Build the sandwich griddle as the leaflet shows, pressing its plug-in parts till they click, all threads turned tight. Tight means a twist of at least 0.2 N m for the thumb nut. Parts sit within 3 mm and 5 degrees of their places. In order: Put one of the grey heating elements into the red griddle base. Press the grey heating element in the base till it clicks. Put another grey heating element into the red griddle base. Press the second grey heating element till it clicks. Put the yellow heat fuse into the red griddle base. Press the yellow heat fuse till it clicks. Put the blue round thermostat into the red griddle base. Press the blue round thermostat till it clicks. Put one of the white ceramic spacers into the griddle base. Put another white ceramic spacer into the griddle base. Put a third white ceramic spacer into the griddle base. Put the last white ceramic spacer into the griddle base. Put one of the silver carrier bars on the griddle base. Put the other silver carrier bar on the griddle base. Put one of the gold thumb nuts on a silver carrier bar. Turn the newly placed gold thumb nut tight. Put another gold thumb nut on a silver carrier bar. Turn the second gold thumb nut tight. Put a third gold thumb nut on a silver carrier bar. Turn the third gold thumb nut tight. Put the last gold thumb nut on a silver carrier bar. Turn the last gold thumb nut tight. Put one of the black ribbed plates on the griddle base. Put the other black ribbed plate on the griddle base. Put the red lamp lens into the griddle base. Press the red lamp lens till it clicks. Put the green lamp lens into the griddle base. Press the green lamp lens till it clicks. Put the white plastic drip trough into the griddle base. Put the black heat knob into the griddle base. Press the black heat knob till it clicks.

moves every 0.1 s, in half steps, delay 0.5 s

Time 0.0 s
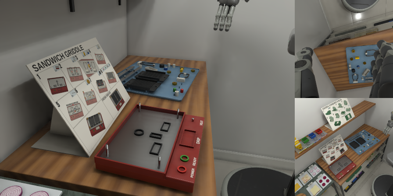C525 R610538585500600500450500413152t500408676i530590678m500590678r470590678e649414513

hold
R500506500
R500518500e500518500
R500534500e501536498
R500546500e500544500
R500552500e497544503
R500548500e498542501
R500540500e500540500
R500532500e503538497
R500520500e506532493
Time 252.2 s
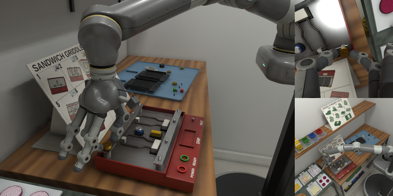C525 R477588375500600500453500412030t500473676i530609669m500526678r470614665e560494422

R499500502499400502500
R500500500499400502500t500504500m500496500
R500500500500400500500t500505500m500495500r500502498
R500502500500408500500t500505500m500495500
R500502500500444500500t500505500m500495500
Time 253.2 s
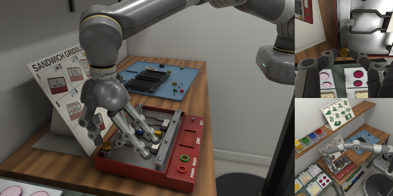C525 R477589374500600499598500481022t500476676i530625657m500522678r470621660e557495428

R499498502500598500500t500511496i500492506m500485494r500494504
R499500502500598500500t500510497i500492506r500496503
R499500502500600500500i500492505r500496503e507502481
R500500500500600500500i500492505r500494504
R500500500500598500500i500492505r500497502
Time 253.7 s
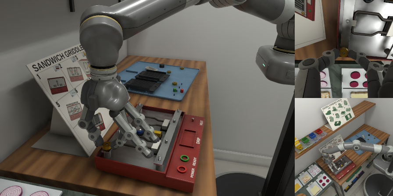C525 R477589374500600500592500461018t500478675i530619662m500519677r470615665e557494427

R499500502498598499500i500492505
R499500502498600499500i500492505r500499500
R500500500500600500500
R500500500501600498500r500498501
R502500501500598500500t500506498i500499500m500488496r500498501
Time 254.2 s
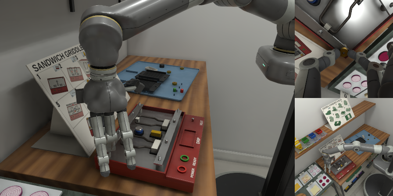C525 R477589374500600500512500401017t500479675i530606671m500519677r470607671e559494423

R501500502500598500500t500502499i500501499m500496499r500499500
R501500502500592500500t500499500m500501500r500501500
R500500500500556500500t500498500m500502500r500502499
R500500500498520499500t500496500i500501500m500503500
Rt500495500m500504500
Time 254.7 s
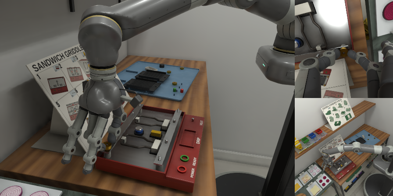C525 R477589374500600500426500433017t500479675i530598676m500519677r470605672e561495420

hold
Rt500497500i500512493r500509494
R500498500500492500500i500514491r500513490
R499498502500456500500t500498500i500513491m500501500r500513490
R499500502500418500500i500510492r500510492
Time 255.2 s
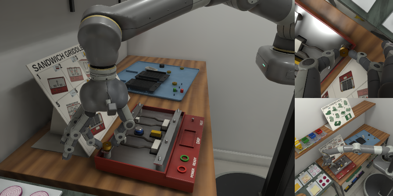C525 R477589375500600499404500472025t500475675i530600674m500524678r470606671e562495419

R500498500500404500500i500511491r500507494
R502498501500402500500i500509493
R502498501499400502500
R500500500499400502500i500502498r500502499
R500498500502400501500
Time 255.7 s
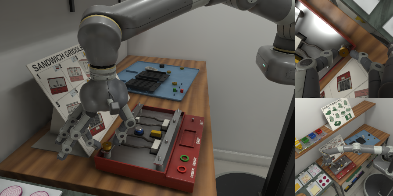C525 R477589375500600499413500450030t500472675i530614666m500526678r470618662e561495420

R499500502502400501500
R500500500500400500500
R500500500500402500500
R500502500500402500500
R500502500500400500500t500503500m500496500
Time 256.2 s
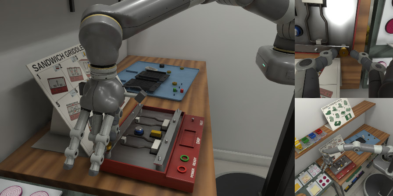C525 R477588375500600500500500400032t500471675i530624658m500526678r470625656e559494423

R499500502500400500500t500510500m500495500
R499500502500408500500m500495500
R500500500500446500500t500504500m500495500
Rt500499500m500498499
Rt500503498i500498502m500492497r500498502
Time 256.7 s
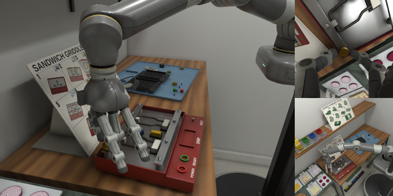C525 R477589374500600500582500443030t500472675i530624657m500525678r470625657e557495426

R500502500500510500500t500508497i500493506m500487495r500494505
R500500500500544500500t500510496i500493506m500484494r500492507
R500500500500580500500i500492506m500485495r500492506
R500500500500596500500t500509497i500492506r500492506
R500500500500600500500i500492506r500492506e510496484
